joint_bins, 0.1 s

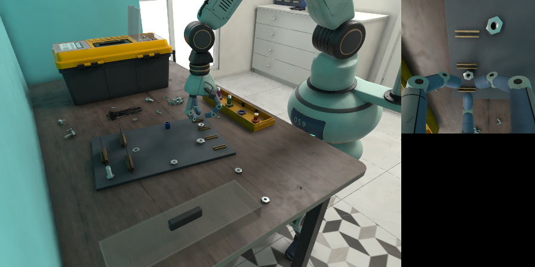R joints 15 23 109 5 38 22, 425 -124 46, -1 0 -100, 76 -65 -1, 26, tips 0 -21 133, 18 11 132, -18 10 133. Torso joints 161. Base. Camera 835 505 453, -46 -71 -53, -83 55 -1

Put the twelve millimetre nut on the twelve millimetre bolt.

128 128 128 128 128 128 46 128 128 128 128 128 128 128 128 128 128 128 128 128
